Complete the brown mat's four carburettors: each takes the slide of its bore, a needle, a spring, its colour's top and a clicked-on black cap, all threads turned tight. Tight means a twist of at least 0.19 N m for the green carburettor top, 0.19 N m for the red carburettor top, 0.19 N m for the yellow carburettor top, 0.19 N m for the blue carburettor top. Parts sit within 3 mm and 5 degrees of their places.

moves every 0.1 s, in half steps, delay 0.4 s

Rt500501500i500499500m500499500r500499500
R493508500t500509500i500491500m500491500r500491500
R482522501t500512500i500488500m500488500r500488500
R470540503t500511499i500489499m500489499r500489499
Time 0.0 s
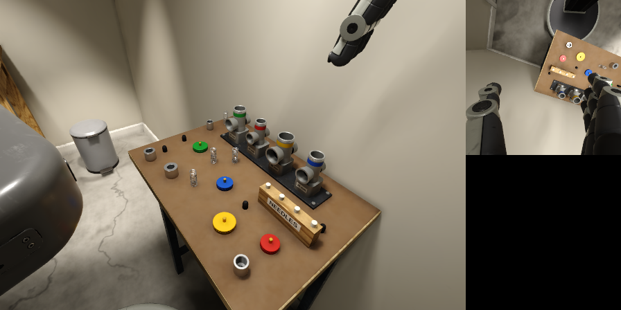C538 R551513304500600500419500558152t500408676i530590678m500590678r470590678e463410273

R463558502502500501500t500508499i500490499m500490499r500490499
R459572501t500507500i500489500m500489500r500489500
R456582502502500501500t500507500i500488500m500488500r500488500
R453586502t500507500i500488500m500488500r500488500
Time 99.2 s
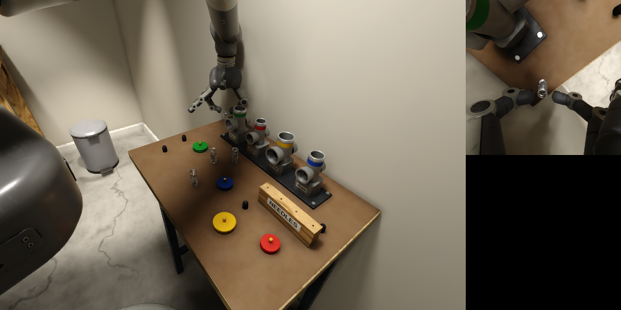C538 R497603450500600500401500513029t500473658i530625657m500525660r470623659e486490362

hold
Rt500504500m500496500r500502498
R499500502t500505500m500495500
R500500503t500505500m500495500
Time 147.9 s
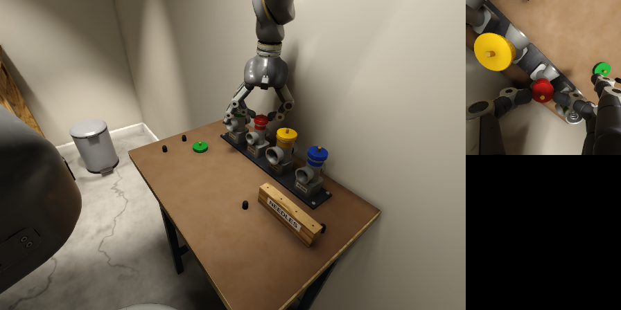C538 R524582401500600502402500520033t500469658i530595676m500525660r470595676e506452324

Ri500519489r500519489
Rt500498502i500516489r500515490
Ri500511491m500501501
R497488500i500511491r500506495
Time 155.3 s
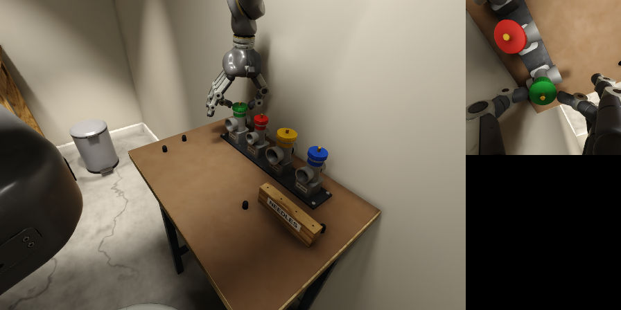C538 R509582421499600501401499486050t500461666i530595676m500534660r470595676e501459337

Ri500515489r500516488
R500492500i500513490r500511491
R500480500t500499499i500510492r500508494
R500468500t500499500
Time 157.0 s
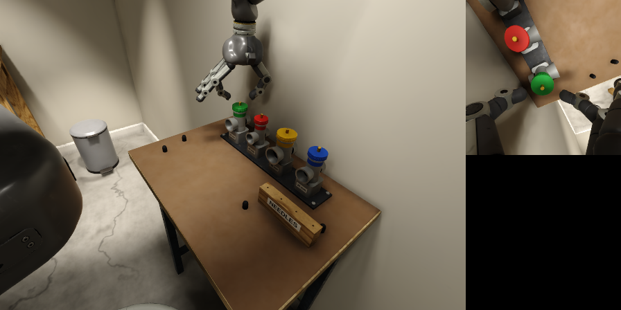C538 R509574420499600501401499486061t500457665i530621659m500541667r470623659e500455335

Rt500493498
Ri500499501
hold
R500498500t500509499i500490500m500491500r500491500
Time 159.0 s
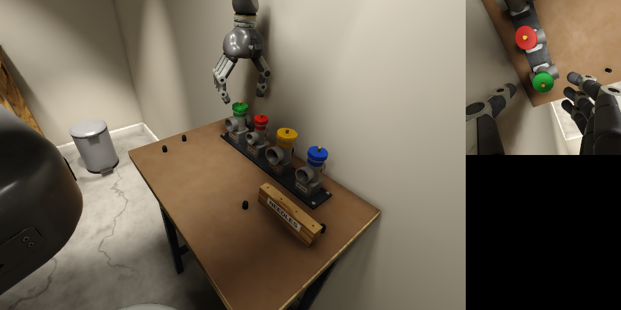C538 R509570421499600497404498473087t500437676i530549678m500547678r470547678e498455336

R501526498t500502500i500497500m500497500r500497500
R501532498t500503500i500499500m500499500r500499500e509520504
R500532500t500505500e511522506
R500528500
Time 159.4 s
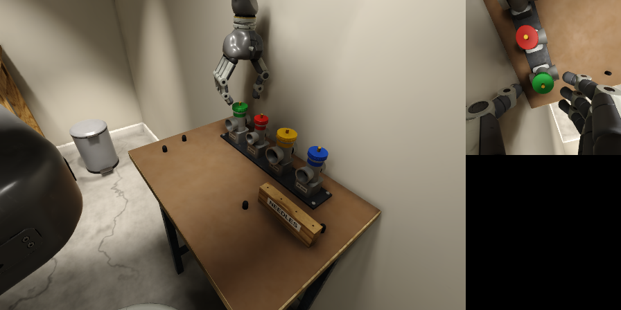C538 R509572421499600495404498471070t500449676i530542678m500542678r470542678e498456337

R500520500i500498500m500499500r500498500
R500510500i500500499m500501500r500501500
R500504500r500501500
Ri500501500r500501500
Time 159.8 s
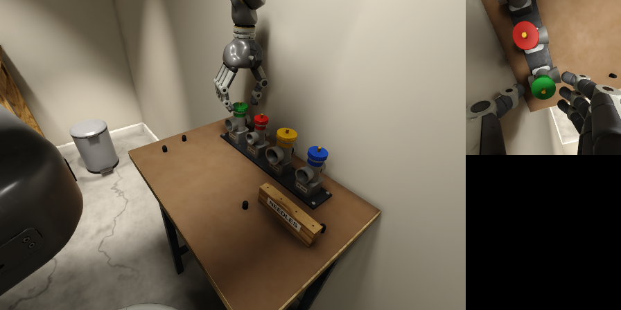C538 R509579421499600495405498470063t500454676i530541678m500541678r470541678e500461339

hold
hold
Rt500509500i500492500m500491500r500491500
Rt500504499i500498500m500498500r500498500
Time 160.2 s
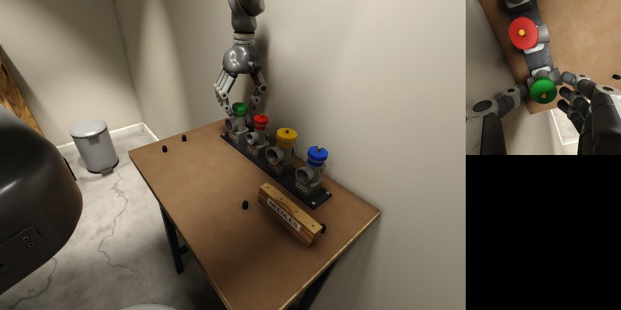C538 R509581421499600496405498470062t500456676i530540678m500541678r470541678e501461339

Rt500513497i500493499m500493499r500493499
Rt500506500i500495500m500495500r500495500
hold
Rt500498501i500496500m500495500r500496500
R498500499t500505499m500497499
Rt500517495i500493498m500491498r500493498
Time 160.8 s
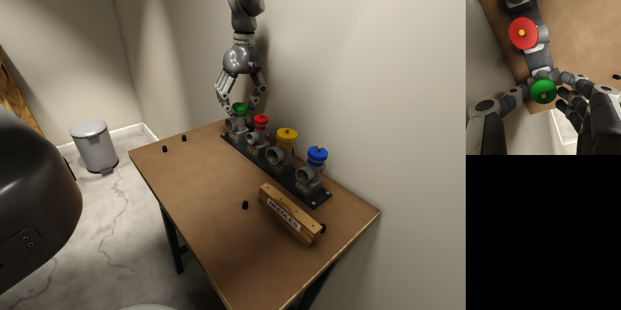C538 R509581421499600496405498470052t500462676i530537678m500537678r470537678e501461339

Rt500529490i500488496m500487496r500487496
Rt500529489i500487496m500485496r500487496
R497500498500526500500t500526491i500490498m500482496r500490498e482486511
R494500495500570500500t500520493i500497500m500483496r500497500e451468528
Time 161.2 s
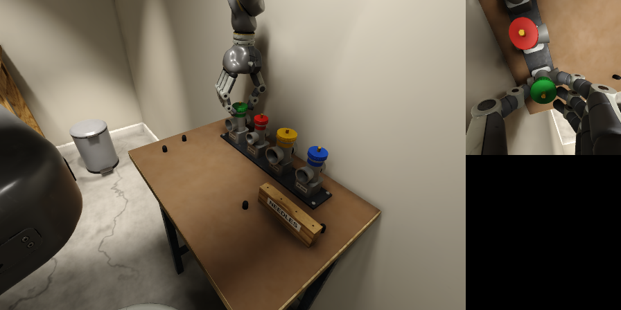C538 R509581421499600496405498470046t500464676i530532678m500533678r470531678e501461339

R495498496498600499500t500514496i500502502m500485498r500501501e445466529
R494498498500610500500t500509498i500506502m500488498r500505501
R495498496500610500500t500505499i500507502m500491499r500506502
R495498496500608500500t500503500i500507502m500492499r500507502
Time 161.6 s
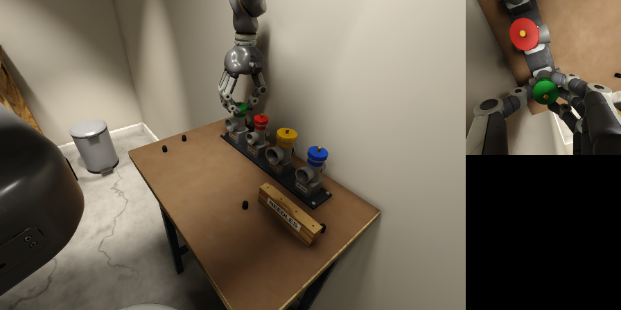C538 R510581421499600496403498477042t500471674i530519674m500536678r470520674e499460340

R496500499500608500500t500501500i500505501m500493499r500505502
R496500499500608500500r500504501
R497500498500608500500m500493499
R496500499500606500500t500505499m500492499r500501500
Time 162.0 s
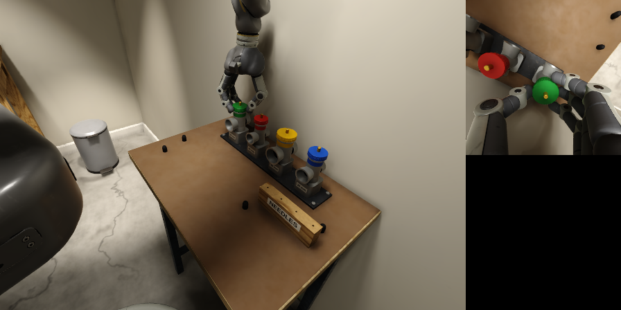C538 R510581420496600498415498552043t500469675i530523676m500536678r470523676e491455344

R496500499500606500500t500507498i500499499m500491498r500498499
R496500499500606500500t500508498i500498500m500490499
R496500499499606502500m500490498
R496500502499608502500t500508498
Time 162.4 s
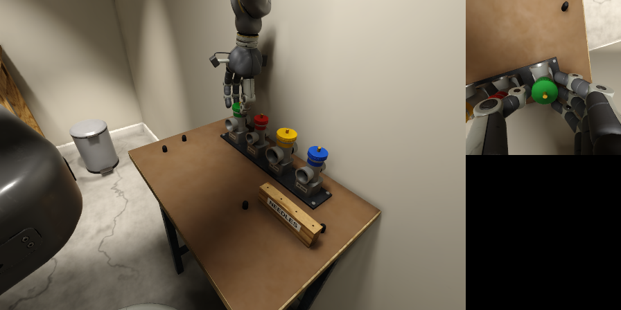C538 R509581420496600501480498598044t500468676i530528677m500535678r470528678e486451345

R496500502500610500500m500490498r500499500
R496500502500610500500t500506499m500491499r500500501
R498500503500612500500t500505499i500501500m500492499
R498500503500612500500t500503499r500501500
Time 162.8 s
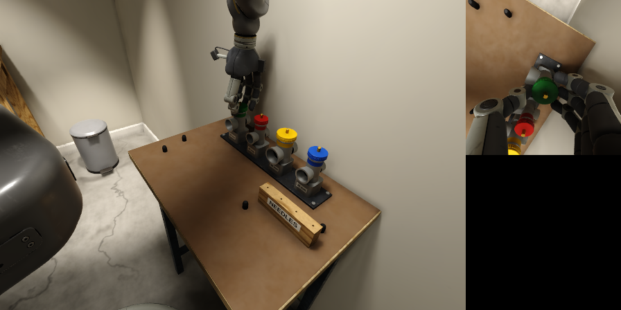C538 R509581420498600504566498575043t500469676i530527677m500535679r470526677e476448349

R498500503500610500500t500502499i500502500m500493498r500502500
R500502503499612502500
R500502503499614502500m500493499
R500500503500616500500t500505499m500491499r500499500
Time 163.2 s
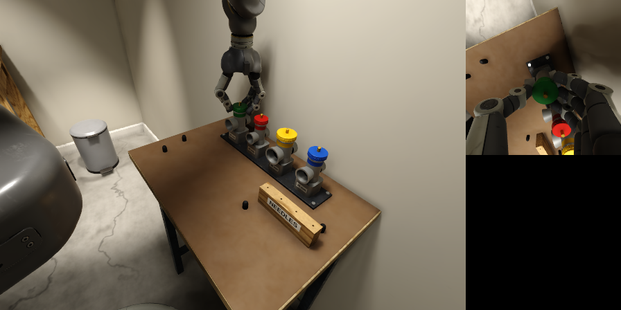C538 R508581420501600505599498511044t500469676i530526677m500536679r470526677e468448353

R500500503498616499500t500509498i500498500m500490499r500497500
R500502503500604500500t500512497i500496499m500488498r500496499
R502500501500562500500
R500500500500520500500t500509498i500498500m500489498
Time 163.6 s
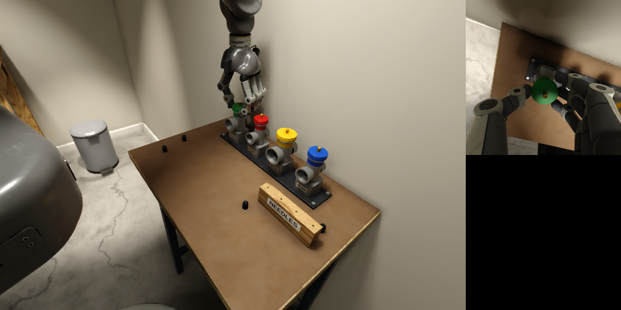C538 R509581421504600502573499432044t500467676i530528677m500535678r470528677e457451359

Rt500506498i500501500m500491498r500501500
Rt500504499i500502501m500492498r500502501
Rt500502500m500494499
R500500497500496500500t500501500i500499500m500498500r500499500
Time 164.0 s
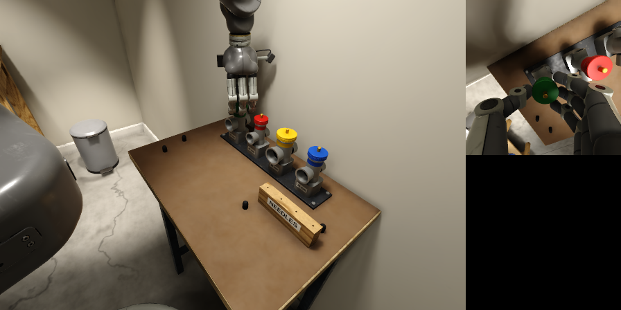C538 R509581421504600498510498400043t500469676i530525677m500535679r470524677e449456364

R500500497500482500500t500499500i500500499m500501500r500500499
R498500496500442500500t500498499i500501499m500502500r500501499
R499500494500402500500t500497500i500503500m500504500r500504500
R504498495502386501500t500496500i500506501m500505500r500506501
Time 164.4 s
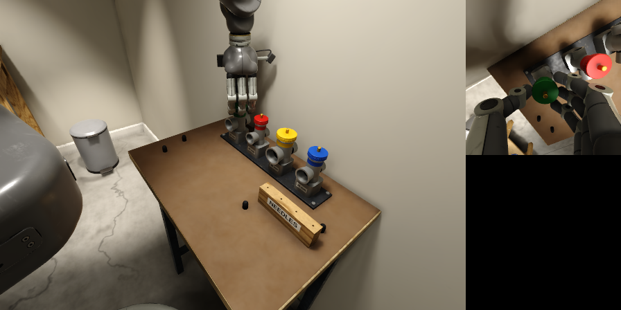C538 R509581421504600498510498401044t500468676i530527677m500536679r470526677e449456364

R502498497502384501500t500491500i500512501m500506500r500512501
R501500498500386500500t500492500i500511501m500502499r500511501
R500500500500388500500t500494500
R501498498500390500500m500498499
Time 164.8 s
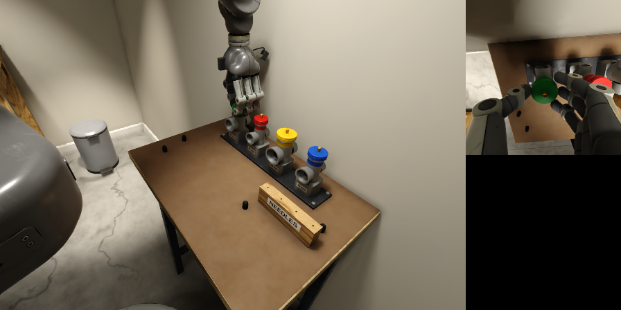C538 R508581420504600501559498419049t500465676i530528677m500538679r470527677e453453361

R503498500500392500500t500499500i500502500m500499500r500502500
R501500498502390501500
R501500498502390501500
R503500500500390500500
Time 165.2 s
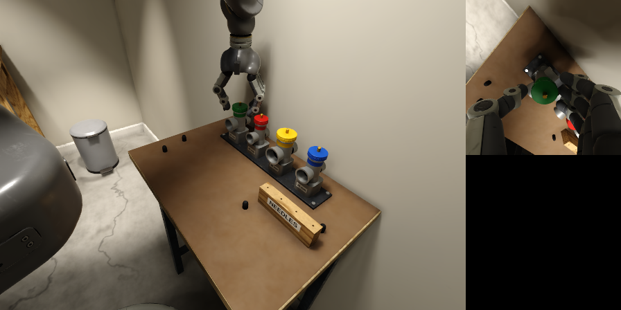C538 R509581420502600504600498493059t500458676i530538678m500541678r470538678e464449356

R502500501500390500500
R502500501500390500500
R501500498500390500500
R500500500500392500500
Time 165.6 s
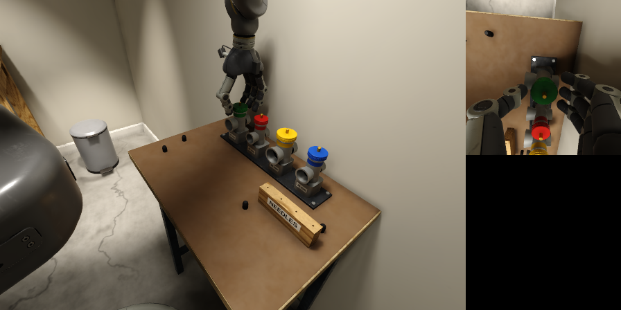C538 R509581420499600505572498570059t500458676i530540678m500540678r470540678e474448350

R500500500500392500500
R500500500498394499500
R502500501498396499500
R500500503500394500500
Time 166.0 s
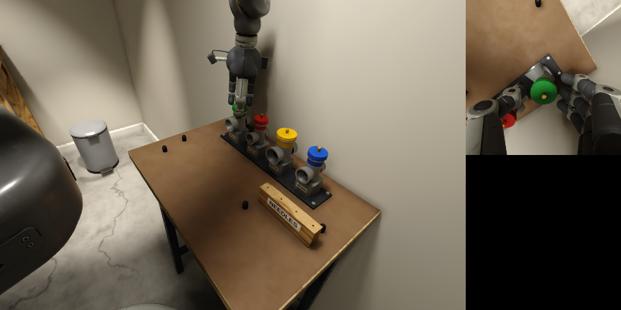C538 R509581420496600502495498600059t500458676i530540678m500540678r470540678e483450347

R500500500500394500500
R500500500500396500500
R499500502500392500500
R500500500500396500500
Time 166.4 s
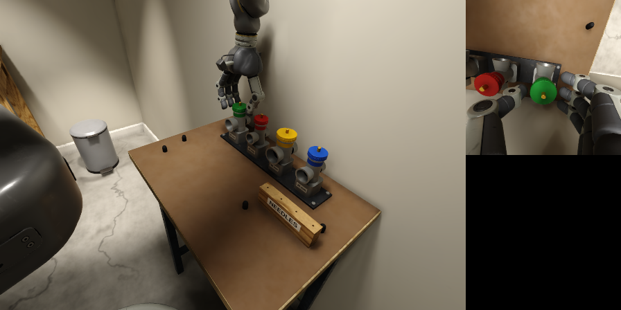C538 R509581420496600498418498557059t500458676i530540678m500540678r470540678e490454344

R500500500500432500500
hold
hold
hold
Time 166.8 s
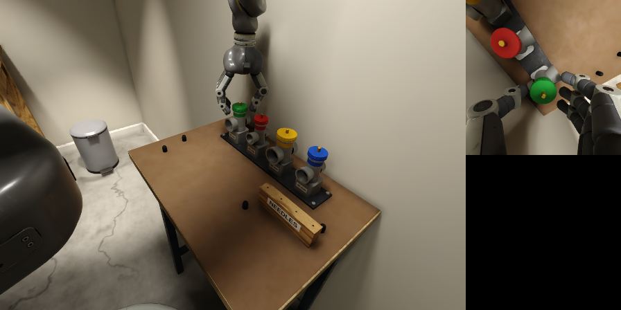C538 R509581421499600496401498490059t500458676i530540678m500540678r470540678e493456343

R500500500500500500500t500508500i500493500m500492500r500493500
Rt500503500i500499500m500499500r500499500
Rt500512498i500494499m500494499r500494499
Rt500505500i500495500m500495500r500496500
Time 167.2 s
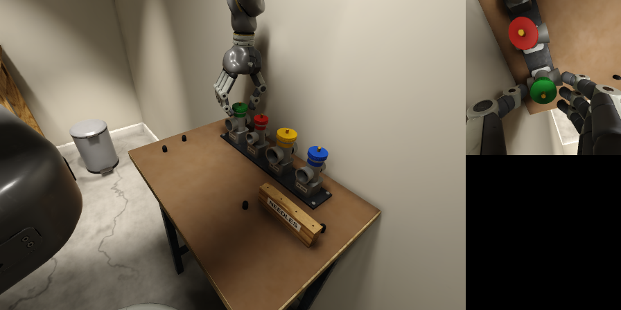C538 R509581421499600496405498470059t500458676i530540678m500540678r470540678e494457343

Rt500505500i500496500m500495500
Rt500498501i500496501m500496501r500497501
Rt500502500i500500501m500499500r500500501
Rt500514496i500494499m500493498r500495499
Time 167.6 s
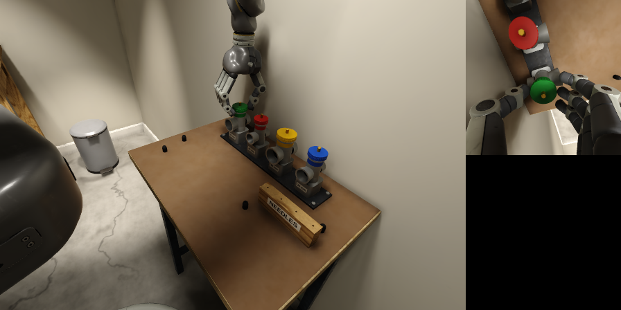C538 R509581421499600496405498470048t500464675i530536677m500536678r470535677e494457343

Rt500526492i500489497m500488497r500489497
Rt500529489i500486496m500485496r500486496
R497500498500522500500t500524491i500492497m500485496r500492497
R495500496500566500500t500520493i500496499r500496499
R495498496500598500500t500514496i500501501m500486497r500502501
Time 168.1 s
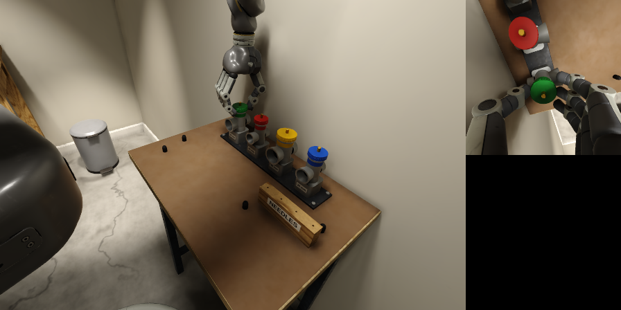C538 R509581421499600496405498470043t500467676i530530678m500533678r470531678e494457343

R495498496500608500500t500508498i500505502m500489498r500505502
R495498496500608500500t500505499i500506502m500491499r500506502
R495498496500608500500t500503500i500506502m500492499r500506502e485486504
R497500498498608499500t500502500i500505501m500493499r500505502
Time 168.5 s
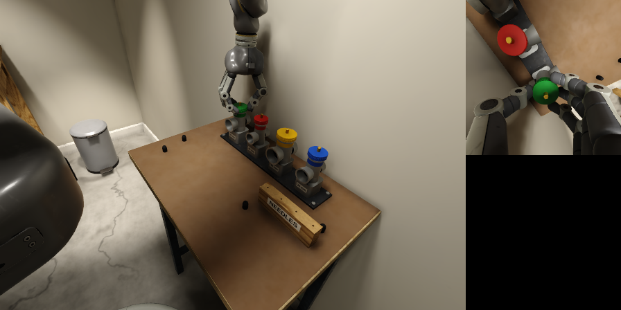C538 R510581420498600496400498502041t500471675i530520675m500536678r470520674e493457343

R497500498500608500500
R496500499500608500500
R497500498500608500500m500492499
R496500499500606500500t500504499m500491499
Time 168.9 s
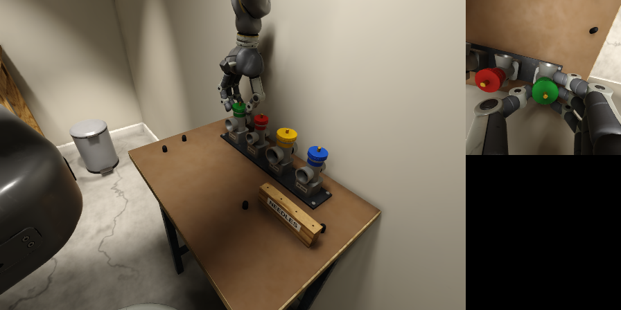C538 R510581420496600499433498574043t500469676i530526677m500535678r470526677e490454344

R496500499500606500500t500505499i500499500
R496500499500606500500m500492499
R496500499500608500500t500504499m500493499
R496500502500610500500i500501500
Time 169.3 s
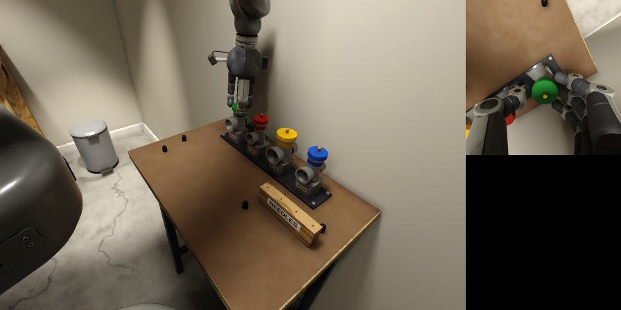C538 R509581420496600503518498598043t500468676i530528677m500535679r470529678e482450347

R496500502500610500500t500502500m500493499
R498500503500612500500m500494499r500501500
R498502503500612500500
R498502503500612500500t500502499
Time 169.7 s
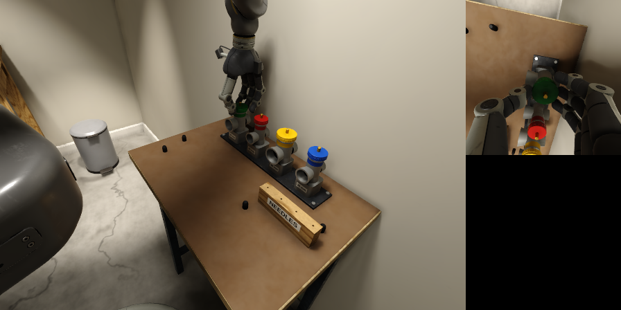C538 R508581420500600505585498553043t500468676i530528677m500535679r470529678e473448351

R499500502500612500500i500501500r500501500
R500502503500614500500
R500502503500614500500t500503499i500500501m500492498r500500499
R500500503500616500500t500506499i500498500m500491498r500498500
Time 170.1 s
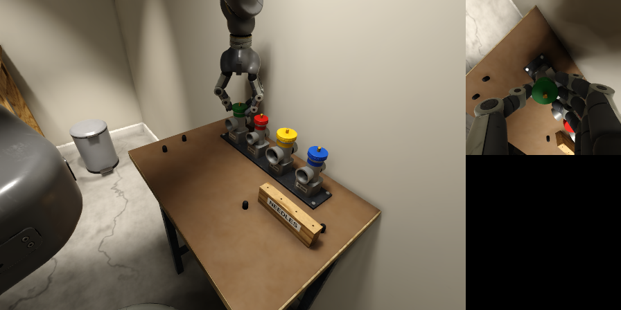C538 R508581420503600504598498481044t500468676i530529677m500535679r470529678e465448355

R500500503500608500500t500509498i500497499m500490498r500497499
R500500503500566500500i500497499m500490498
R500500500500522500500t500508498m500491498
Rt500505499m500491498
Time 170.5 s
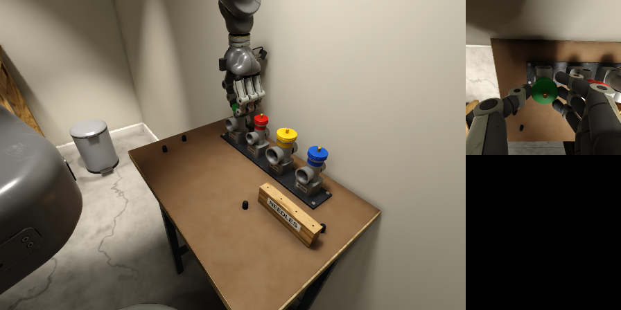C538 R509581421505600500549498413043t500468676i530530678m500535679r470530678e454452361

R500500500t500503499i500501500m500492498r500501500
Rt500502499m500494499
R500500497500496500500t500501500m500498500
R500500497500484500500t500499500m500501500
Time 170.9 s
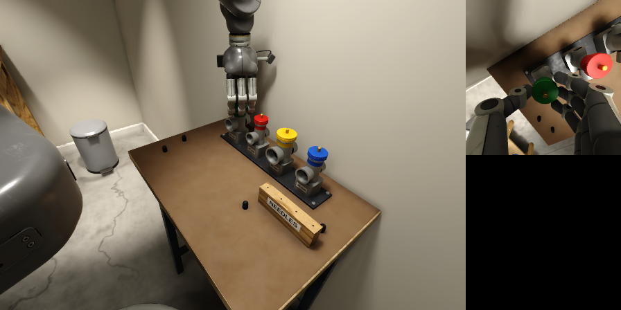C538 R509581421504600499509498400042t500469676i530527677m500535679r470527677e449456364

R500500497500446500500t500498500i500502500m500502500r500502500
R499500494500406500500t500497500i500503500m500504500r500503500
R502498494500388500500t500496500i500505500m500504500r500505500
R502498497500384500500t500490500i500510501m500507500r500509501
R501500498502386501500t500490500i500509501m500503500r500509501
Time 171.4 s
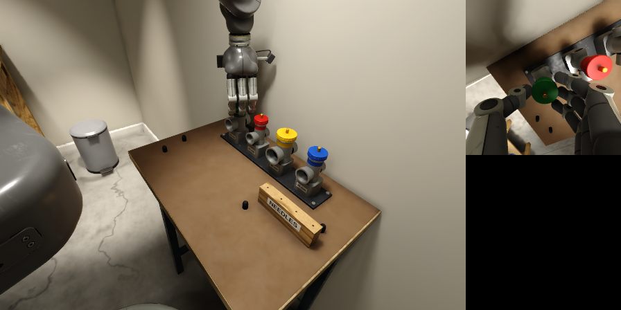C538 R509581421504600499515498401045t500468676i530528677m500536679r470528677e449456364

R500500500502388501500t500493500i500507501m500500499
R503498500500390500500t500498499
R501498498500390500500i500502500e556494472
R500500500500390500500t500501500r500501500
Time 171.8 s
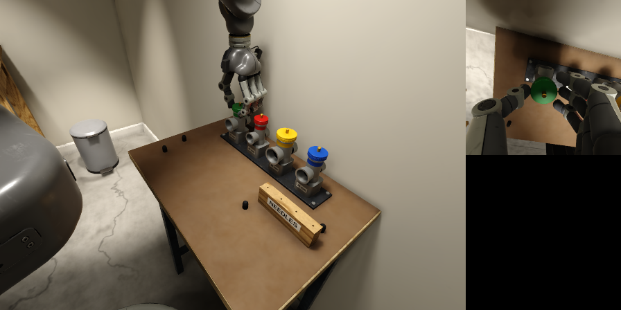C538 R509581420504600502581498441054t500463676i530533677m500540679r470533677e458451359

R503500500500390500500
R501500498499390502500
R500498500499390502500
R503500500500390500500
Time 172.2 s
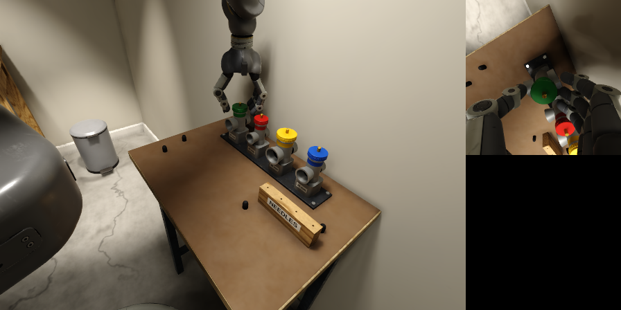C538 R509581420501600504598498522060t500457676i530539678m500540678r470539678e469448353

R503502500500390500500
R500500500500390500500
R499500502500392500500
R500500500500394500500
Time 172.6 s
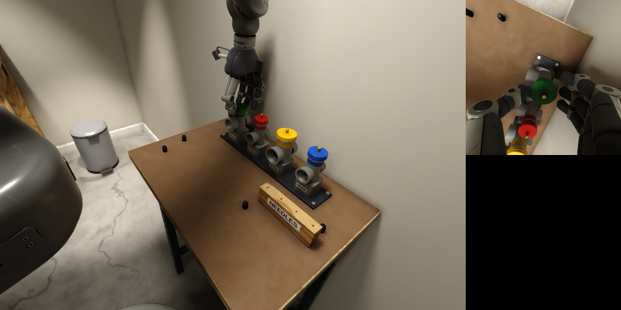C538 R509581420497600503548498588059t500458676i530540678m500540678r470540678e479449348

R502500501499396502500
R502500501500396500500
R499500502500394500500
R499500502500394500500
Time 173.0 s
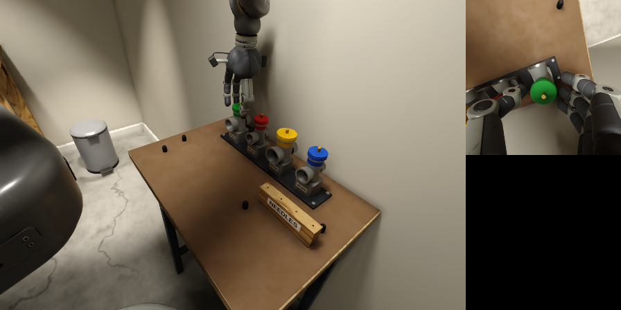C538 R509581420496600500467498594059t500458676i530540678m500540678r470540678e486452345

R499500502500394500500
R500502500500394500500
R498500499500428500500
R498500499500472500500
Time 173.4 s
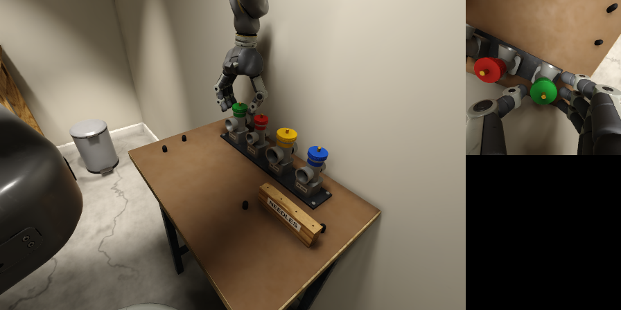C538 R509581420497600497409498541059t500458676i530540678m500540678r470540678e491456344

hold
hold
Rt500507500i500493500m500493500r500493500
Rt500502500i500499500m500499500r500499500
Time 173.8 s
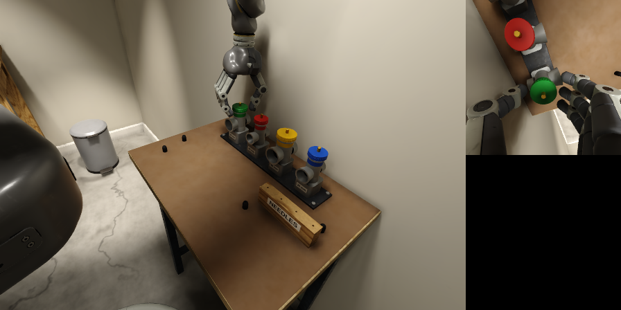C538 R509581420499600496405498470059t500458676i530540678m500540678r470540678e494457343

Rt500511498i500494499m500495499r500494499
Rt500505500i500495500m500495500r500495500
Rt500505500m500495500
Rt500498500i500496500r500496500
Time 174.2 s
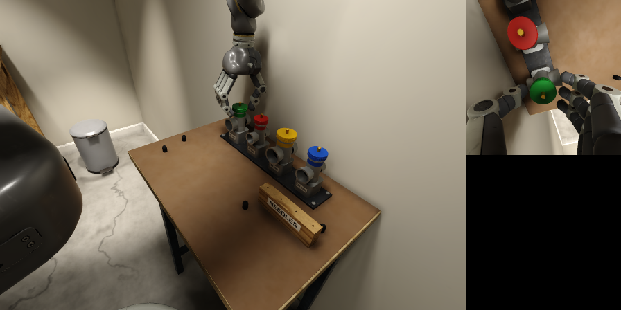C538 R509582420499600496405498470054t500460676i530537678m500538678r470537678e494458343

Rt500506499r500498500
R500500500t500518495i500493498m500492498r500493498
Rt500529490i500488496m500487496r500488496
Rt500529489i500487496m500485496r500487496
